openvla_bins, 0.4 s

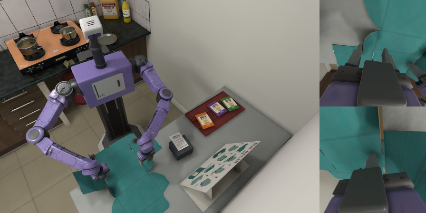R -317 414 1205, 22 47 85, -76 63 -16, 0. L -81 326 1197, -3 65 76, -79 45 -42, 60. Base. Camera 1215, -1 -62 -78

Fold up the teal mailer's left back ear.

128 128 128 128 128 128 0 93 149 111 119 120 135 161 128 128 128
